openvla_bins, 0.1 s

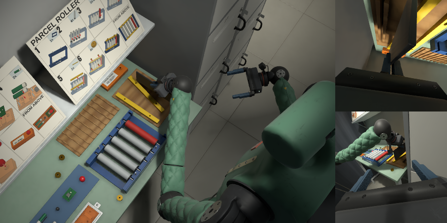R 290 -120 1780, -98 18 7, -14 -89 43, 110. L -64 -126 1852, -60 -7 80, -58 73 -37, 5. Base. Camera 1742, 5 -42 -90

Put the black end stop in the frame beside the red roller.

128 128 128 128 128 128 255 125 144 118 128 128 128 1 128 128 128
